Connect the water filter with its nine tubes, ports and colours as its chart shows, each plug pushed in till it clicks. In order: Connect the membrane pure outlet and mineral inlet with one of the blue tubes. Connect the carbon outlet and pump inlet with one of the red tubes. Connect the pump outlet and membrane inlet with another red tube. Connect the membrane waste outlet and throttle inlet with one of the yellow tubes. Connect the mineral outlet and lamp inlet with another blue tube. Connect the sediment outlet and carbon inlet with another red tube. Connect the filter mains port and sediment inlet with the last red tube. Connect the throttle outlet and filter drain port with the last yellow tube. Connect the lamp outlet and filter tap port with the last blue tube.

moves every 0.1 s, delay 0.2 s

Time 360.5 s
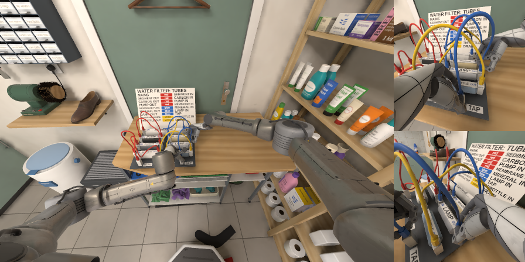C543 R491647391466587465432503573001t518538622i520563623m507548567r489547560e579575327 L478648361542588523553497415001t518462621i520437623m507451568r489453560e393619288 E503543

Rt500499500i500501500 L501499499t500501500
Rt499496500i499505500m500500501 Lt499505500i499495500m500500501
Rt498491500i498510500m500499506r500498505 Lt498509501i498490500m500501506r500502505
R502497500t498490500i498510500m500498508r501497507 L499497498t499509501i498490500
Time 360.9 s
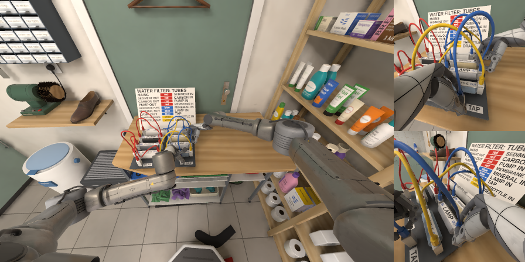C543 R491648390466587465432503573005t517536622i519565623m507548567r489547560e579575326 L479648360542588523553497415005t517464621i520435624m507451568r489453560e393619287 E503543

R503493501t499493500m500498508r501497507 L497492497m500500506r500501506
R507486504m500500506r500499506 L492483494i499498500m500500506r500501506e491492502
R511477508m500501504r500500504 L486472489m500501506r500501505e484487502
R513467510m500501503 L485461489t500501500r500501504e484484505
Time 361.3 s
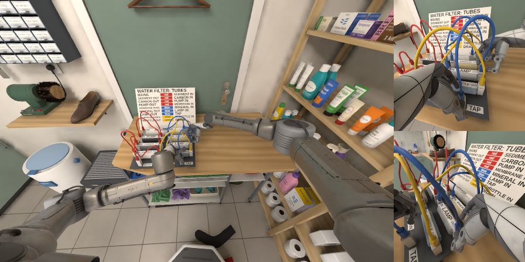C543 R491646391466587465432503573019t516526622i517575623m507546576r489543568e579574326 L478646360542588523553496415019t516473622i518424624m507452575r489455566e393618287 E503543

R512458509 L489451492e490482513
R509452506 L494444497500501501500e496479522
R505448502 L497442501500503502500e499475528
R507449501500502500500 L494446508500508505500e493467528
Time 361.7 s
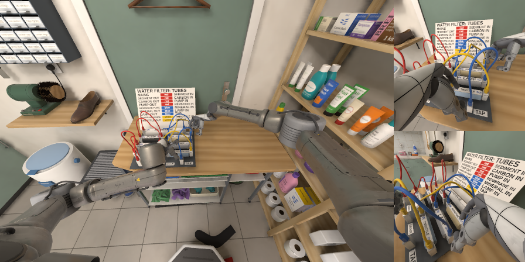C543 R497629396466587465432503573020t516525622i517576623m507547580r489543571e584564327 L472626357542588523553497415019t516474622i517424624m507453580r489456571e387610292 E503543

R515452503500505499500 L487455517500515509500e483457523
R527461508501508499500 L482467523500520512500
R538472512502512499500 L479478525500523512500
R546481514502515499500e528481490 L479486526500524511500
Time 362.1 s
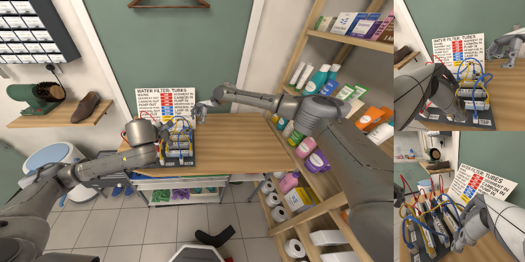C543 R501611397465588467436503577020t516525622i517576623m507547580r489543571e589554327 L467609361537591517540501408019t516474622i517424624m507453580r489456571e383599299 E503543

R549487514502516499500e526483490 L479489527499524510500
R548489515502516499500e523488489 L480489526498524509500
R544491514501515500500e520490488 L480489525498523508500
R536493511501512500500 L482492521499520507500
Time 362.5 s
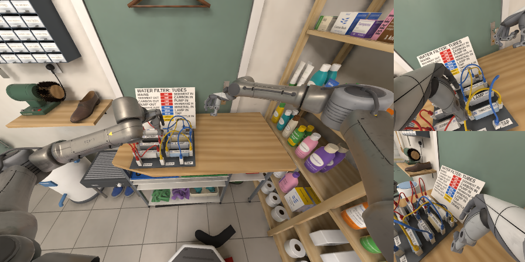C543 R519604404460589478454501589020t516525622i517576623m507547580r489543571e602544322 L458604372525597505506503400019t516474622i517424624m507453580r489456571e373582300 E503543

R526494507501509500500 L487494516499514504500
R515497503501505500500 L493497509499508502500
R506498500500502500500 L497497503
L499498499501501500500
